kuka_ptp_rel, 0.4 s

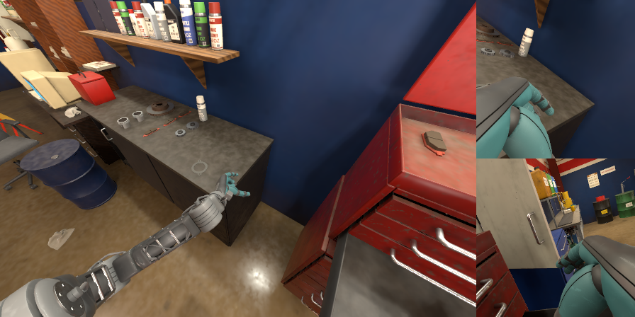R joints -3 36 29 143 -6 -97 96, 425 -537 371, 80 -23 -56, -14 -97 19, 96, tips 15 -12 123, 21 106 124, 4 106 125, -13 107 122. L joints -5 30 -11 133 -14 -70 110, 532 274 203, 76 -34 -56, -44 -90 -4, 59, tips 15 4 124, 16 -97 125, 6 -44 74, -10 -40 66. Torso joints 463. Base. Head 38 45. Camera 224 50 730, 56 43 -71, 61 -79 0

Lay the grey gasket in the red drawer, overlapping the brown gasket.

L: PTP_REL {A1 -1.70, A2 -1.40, A3 7.54, A4 -6.41, A5 -4.52, A6 -1.18, A7 5.66}
L: GRIP(59.0)
